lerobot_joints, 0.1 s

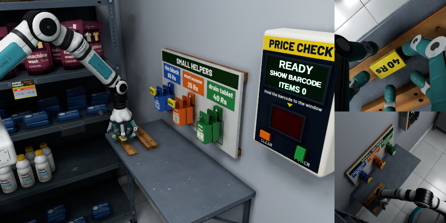R joints -11 50 91 0 39 19, 634 112 39, 0 0 -100, 99 -14 0, 63, tips 0 -40 146, 38 -12 146, 23 32 147, -23 32 146, -38 -12 146. Torso joints 735. Base. Camera 119 -956 663, 54 74 -40, 80 -60 -3
{"j1.pos": -10.9, "j2.pos": 49.9, "j3.pos": 90.6, "j4.pos": 0.1, "j5.pos": 39.2, "j6.pos": 19.1, "grip.pos": 40, "thumb_x.pos": 0.0, "thumb_y.pos": -39.7, "thumb_z.pos": 146.4, "index_x.pos": 37.7, "index_y.pos": -12.2, "index_z.pos": 146.4, "middle_x.pos": 23.2, "middle_y.pos": 32.0, "middle_z.pos": 146.6, "ring_x.pos": -23.2, "ring_y.pos": 31.8, "ring_z.pos": 146.3, "little_x.pos": -37.6, "little_y.pos": -12.1, "little_z.pos": 146.3, "t1.pos": 734.8, "forward.pos": 0.0, "left.pos": 0.0, "turn_left.pos": 0.0}

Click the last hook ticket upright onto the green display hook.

{"j1.pos": -10.9, "j2.pos": 50.9, "j3.pos": 90.5, "j4.pos": 0.1, "j5.pos": 38.3, "j6.pos": 19.1, "grip.pos": 35, "thumb_x.pos": 0.0, "thumb_y.pos": -37.6, "thumb_z.pos": 146.9, "index_x.pos": 35.1, "index_y.pos": -11.3, "index_z.pos": 146.4, "middle_x.pos": 21.2, "middle_y.pos": 29.3, "middle_z.pos": 146.6, "ring_x.pos": -21.6, "ring_y.pos": 29.7, "ring_z.pos": 146.3, "little_x.pos": -35.0, "little_y.pos": -11.5, "little_z.pos": 146.3, "t1.pos": 734.9, "forward.pos": 0.0, "left.pos": 0.0, "turn_left.pos": 0.0}
